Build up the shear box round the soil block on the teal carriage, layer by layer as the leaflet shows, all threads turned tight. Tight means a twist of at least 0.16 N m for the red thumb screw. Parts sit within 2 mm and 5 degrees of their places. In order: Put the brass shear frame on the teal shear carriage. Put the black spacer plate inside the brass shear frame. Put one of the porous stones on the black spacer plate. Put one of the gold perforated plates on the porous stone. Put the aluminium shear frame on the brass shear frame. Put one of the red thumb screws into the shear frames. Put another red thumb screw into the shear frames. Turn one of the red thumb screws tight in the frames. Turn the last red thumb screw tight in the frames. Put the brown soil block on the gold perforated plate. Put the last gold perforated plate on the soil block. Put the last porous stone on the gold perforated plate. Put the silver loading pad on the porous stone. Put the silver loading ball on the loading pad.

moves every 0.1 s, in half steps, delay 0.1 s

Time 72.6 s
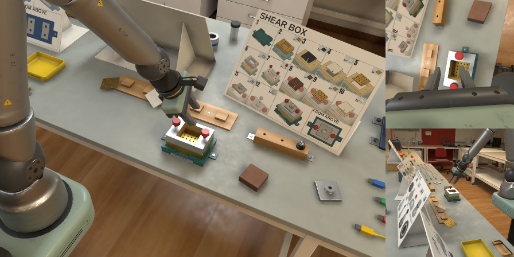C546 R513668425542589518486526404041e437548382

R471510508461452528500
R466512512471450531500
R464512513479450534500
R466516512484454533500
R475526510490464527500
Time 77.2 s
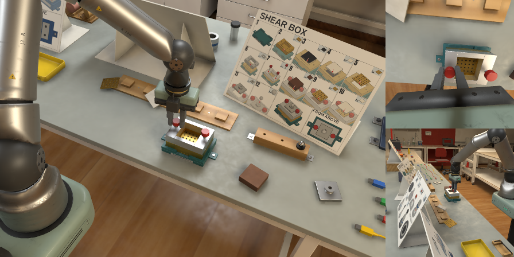C546 R501682428500600500589500455022e424576430

R500498500498604499500e473550542
R500498500500602500500e474558545
R500498500500602500500
R500498500498596499500
R500498500498560499500
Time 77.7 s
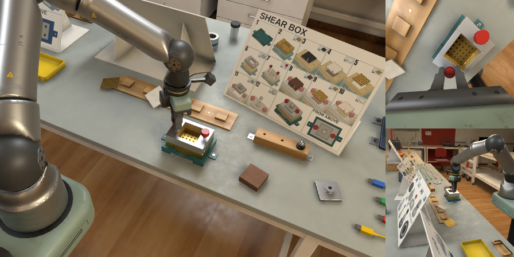C546 R501682428500600500521500402022e419587439

hold
R500498500500502500500
hold
R500498500500500500511
R500498500500498500500
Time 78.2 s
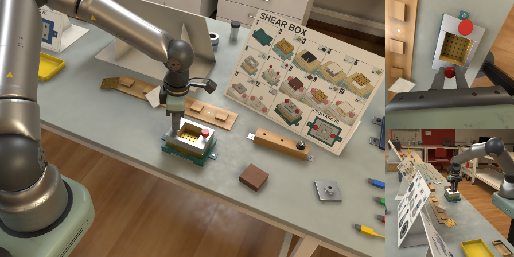C546 R501682428500600500494500400022e418589440

R500498500500490500500
R500500500500454500500e503488492
R500502500500416500500
R500500500500400500500
R500500500500396500500
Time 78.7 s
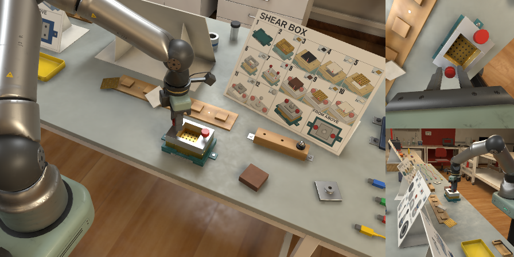C546 R501681428500600500538500407033e419586438

R500500500500396500500
R500498500500396500500e517464468
R500498500500396500500
R500500500500396500500
R500500500500394500500
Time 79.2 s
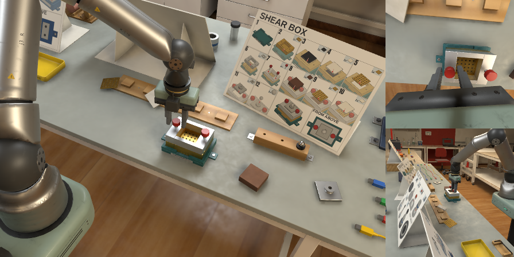C546 R501681429500600500599500483033e424575429

R500500500500396500500
R500498500500396500500e526472467
R501498498500396500500
R500500500500396500500
R500500500499396502500
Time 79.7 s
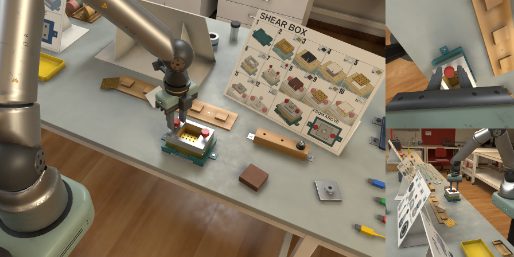C546 R501681428500600500566500575033e432565418

R500500500499396502500
R500500500500398500500
R500500500502396501500e521486471
R500500500500396500500
R500500500500396500500
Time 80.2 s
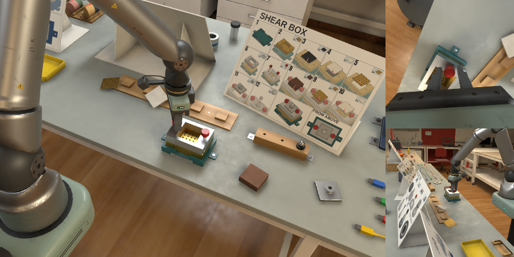C546 R501682428500600500471500596033e439560409

R500498500500396500500
R500498500500396500500
R500500500500396500500
R501500498500396500500
R500500500499396502500
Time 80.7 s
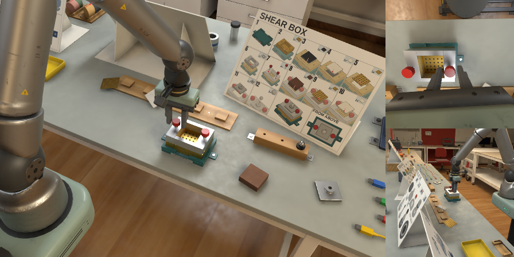C546 R501681428500600500403500526033e445557401

R499500502499396502500e514496485
R500500500500396500500
R500500500500396500500
R501500498500396500500
R500500500502396501500
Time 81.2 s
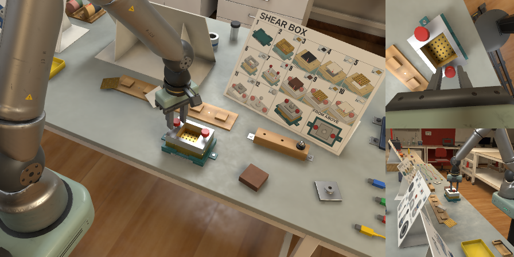C546 R501681428500600499434500425033e451556394

R500500500502396501500
R500500500500398500500
R500500500500396500500
R500500500500396500500e511500486
R500500500502404501500e516500479
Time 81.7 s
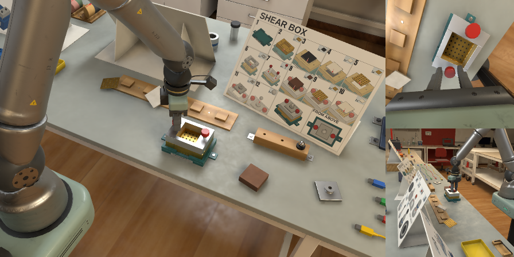C546 R501681428500600500519500402033e455555390

R499500502502440501500
hold
R499500502500498500500
hold
R500500500500500500466
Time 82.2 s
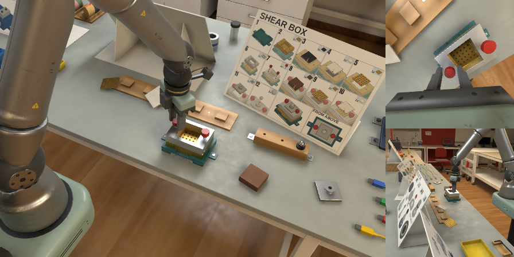C546 R501681428500600500553500415033e457556387

R500500500500502500500e504500493
R500500500500510500500e508500491
R500500500500546500500e501498498
R500500500500584500500
R500500500500600500500
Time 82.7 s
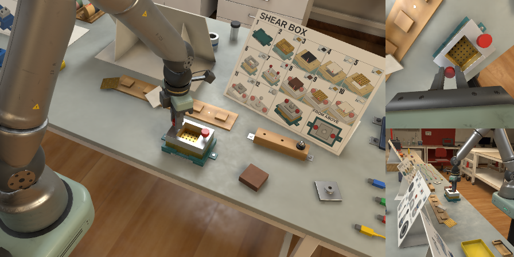C546 R501681428500600500531500405022e458556386

R500500500498602499500
R500500500498602499500
R499500502500604500500
R499500502500604500500
R499500502500604500500
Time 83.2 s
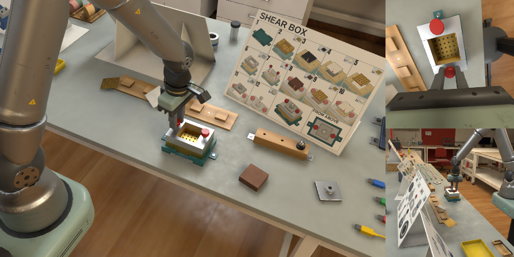C546 R501681428500600500436500423022e454555390

R501500503500604500500
R501500503500602500500
R501500503500602500500
R501500503500604500500e480504525
R501500503500604500500
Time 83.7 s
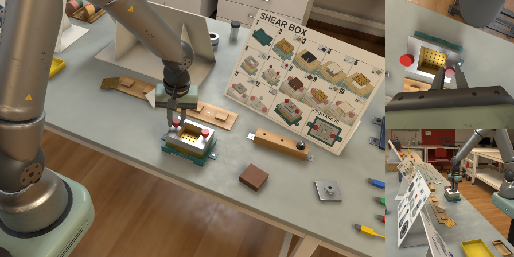C546 R501681428500600500401500512022e450556395

R502500504500604500500
R502500504500604500500
R503500502500604500500
R503500502500604500500
R503498502500604500500
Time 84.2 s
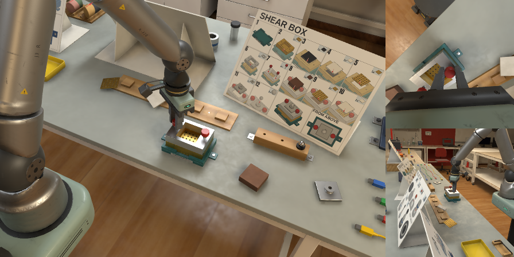C546 R501681428500600500458500591022e444557402

R503498502500602500500e475512532
R503498502498604499500
R504498500498604499500
R503498499501604498500
R503498499499604497500
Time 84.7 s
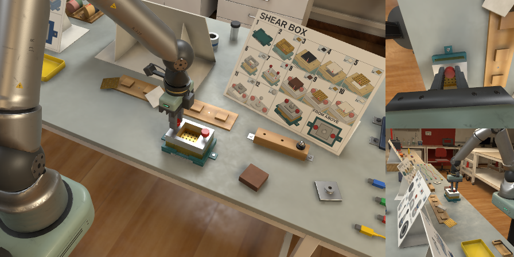C546 R501681428500600500562500579022e437561411

R503498499498604499500
R503498499500604500500
R503498499500604500500e472528541
R501498498498602499500
R501498498498604499500
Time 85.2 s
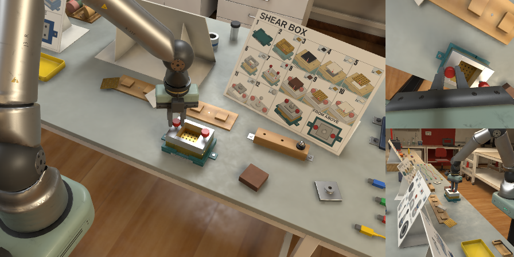C546 R501682428500600501600500500022e431566419

R501498498498604499500
R501498498498604499500
R500498500500604500500e472544544
R500498500500604500500e470552547
R500498500498604499500
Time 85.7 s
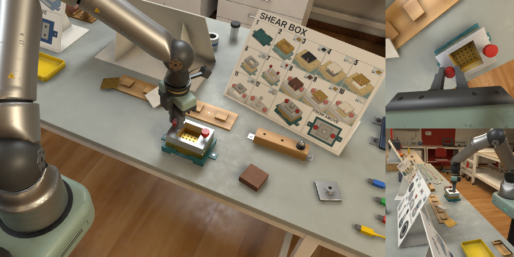C546 R501682428500600501553501415022e424576430

R500498500498596499500
R500498500500558500500
R500498500500518500500
hold
hold
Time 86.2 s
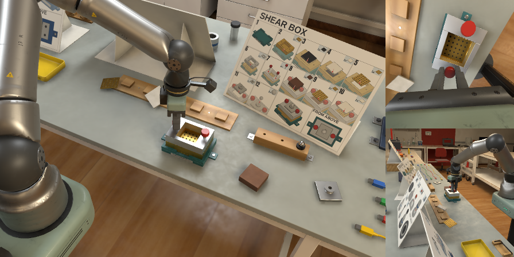C546 R501682428500600500499500400022e420584437

R499498502500498500511
R499498502500490500500
R500498500499454502500
R501500498499418502500e514472478
R500500500500400500500
R497500501500396500500
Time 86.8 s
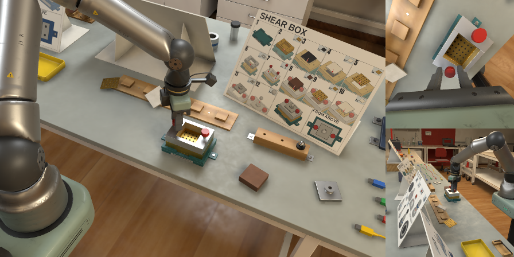C546 R501681428500600500533500406033e421581434

R501500498500396500500
R501500498500396500500e521464466
R500500500500396500500
R500500500502396501500
R500500500502396501500
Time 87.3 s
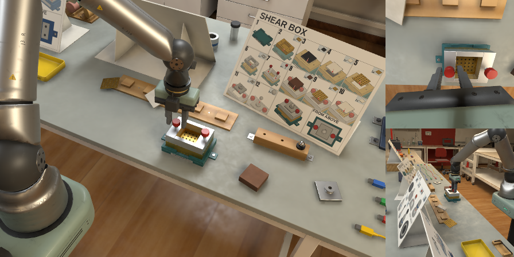C546 R501681428500600500599500488033e429568422

R500498500500394500500
R500498500500396500500e523478467
R500500500500396500500
R500500500500396500500
R500500500500396500500
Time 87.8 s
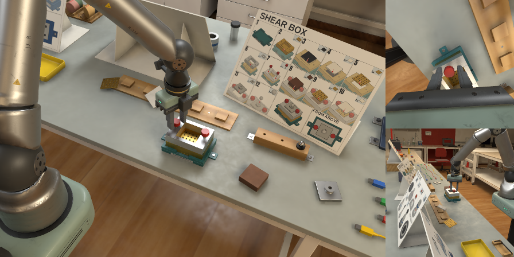C546 R501681428500600500570500572033e435563414

R500500500500396500500
R500500500500396500500
R500500500499396502500
R500500500499396502500
R500500500500396500500e517492477
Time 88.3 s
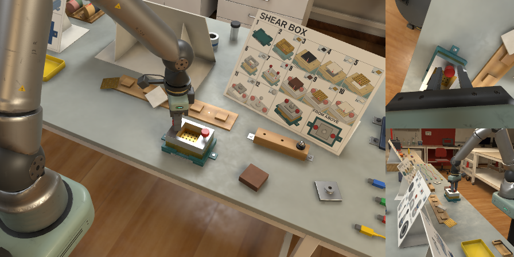C546 R501681428500600500476500597033e442559405

R500500500502396501500
R500500500502396501500
R501498498500396500500
R498498499500396500500
R499500502500396500500
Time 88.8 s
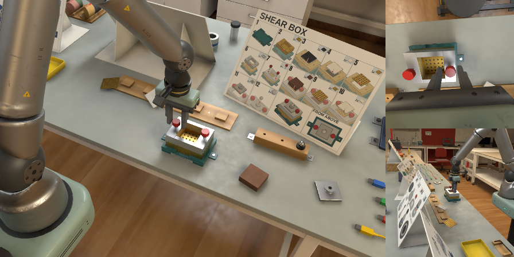C546 R501681428500600500405500531033e448557398

R500500500500398500500
R500500500500396500500
R500500500500396500500e513498487
R500500500500396500500
R500500500500396500500
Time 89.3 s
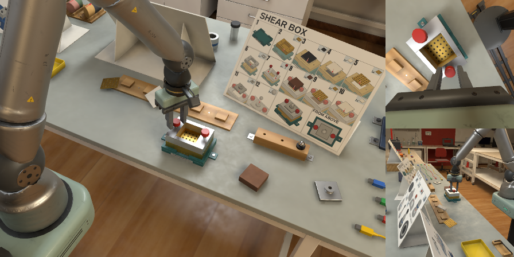C546 R501681428500600500430500428033e453555392

R501500498500396500500
R500500500502396501500
R500500500502396501500
R500500500500396500500
R500500500500404500500
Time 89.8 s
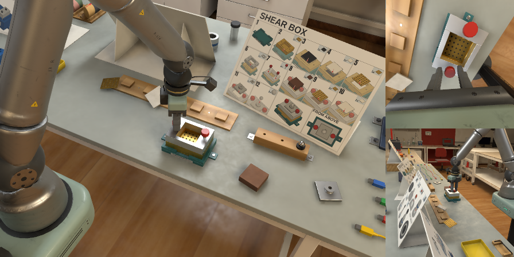C546 R501681428500600500514500401033e457555387

R500500500500442500500
R500500500500480500500
hold
hold
R500500500500502500466e506502490
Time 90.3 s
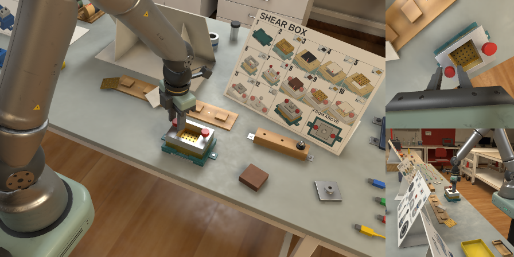C546 R501681428500600500558500418033e459555385

R500500500500510500500e510502488
R501500498500546500500e501500498
R500500500500584500500
R500500500500600500500
R500500500500604500500
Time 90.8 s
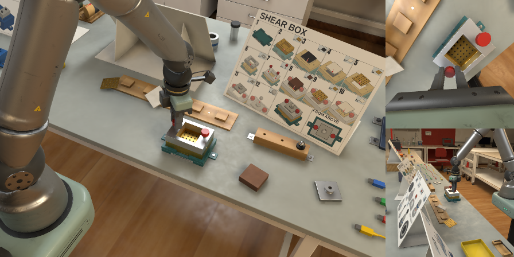C546 R501681428500600500526500404022e459556385

R500500500500604500500
R502500501500606500500
R502500501500606500500
R502500501500604500500
R502500501498604499500
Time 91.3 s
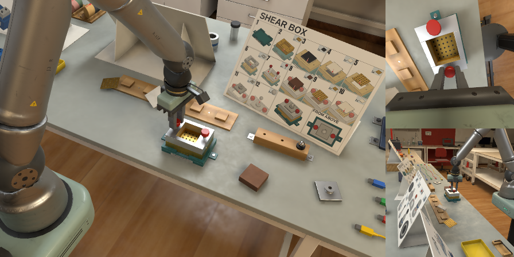C546 R501681428500600500432500427022e455555389

R502500501498604499500
R502500501500604500500
R502500501500604500500
R502500501500604500500
R502500501500606500500
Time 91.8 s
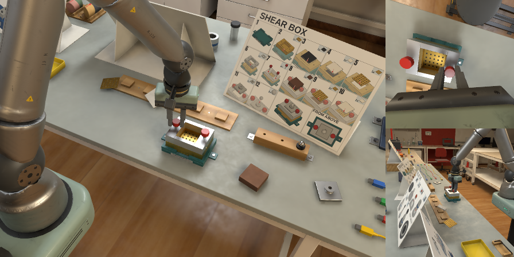C546 R501681428500600500404500528022e450556395

R502500501500606500500e479506527
R503500502500604500500
R503500502498604499500
R503500502498604499500
R503500502500604500500
